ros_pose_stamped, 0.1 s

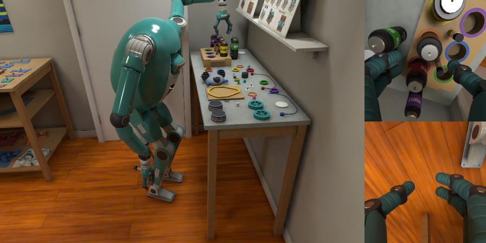R 41 -310 314, -1 -1 -100, -1 100 -1, 30, tips 0 -24 145, 12 23 147, -12 23 147. L 297 572 1021, 5 -1 -100, -78 -62 -4, 65, tips 0 41 146, 12 -40 147, -12 -41 146. Base. Camera 643 -1324 1435, -29 81 -51, 95 32 -4
right_pose: {position: {x: 0.0414, y: -0.3103, z: 0.3135}, orientation: {x: 0.003, y: -1.000, z: 0.005, w: 0.005}}
right_gripper: {position: 0.0295}
right_thumb: {thumb_x: 0.0000, thumb_y: -0.0240, thumb_z: 0.1455}
right_index: {index_x: 0.0115, index_y: 0.0226, index_z: 0.1466}
right_middle: {middle_x: -0.0115, middle_y: 0.0226, middle_z: 0.1466}
left_pose: {position: {x: 0.2966, y: 0.5715, z: 1.0207}, orientation: {x: -0.899, y: 0.436, z: -0.025, w: 0.008}}
left_gripper: {position: 0.0646}
left_thumb: {thumb_x: 0.0000, thumb_y: 0.0413, thumb_z: 0.1458}
left_index: {index_x: 0.0115, index_y: -0.0402, index_z: 0.1468}
left_middle: {middle_x: -0.0115, middle_y: -0.0407, middle_z: 0.1465}
base: {forward: 0.0000, left: 0.0000, turn_left: 0.000}

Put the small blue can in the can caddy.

right_pose: {position: {x: 0.0414, y: -0.3102, z: 0.3136}, orientation: {x: 0.003, y: -1.000, z: 0.005, w: 0.005}}
right_gripper: {position: 0.0292}
right_thumb: {thumb_x: 0.0000, thumb_y: -0.0237, thumb_z: 0.1457}
right_index: {index_x: 0.0115, index_y: 0.0226, index_z: 0.1471}
right_middle: {middle_x: -0.0115, middle_y: 0.0226, middle_z: 0.1471}
left_pose: {position: {x: 0.3056, y: 0.6077, z: 1.0196}, orientation: {x: -0.922, y: 0.385, z: -0.048, w: 0.004}}
left_gripper: {position: 0.0652}
left_thumb: {thumb_x: 0.0000, thumb_y: 0.0417, thumb_z: 0.1458}
left_index: {index_x: 0.0115, index_y: -0.0406, index_z: 0.1468}
left_middle: {middle_x: -0.0115, middle_y: -0.0412, middle_z: 0.1465}
base: {forward: -0.0001, left: -0.0003, turn_left: 0.000}
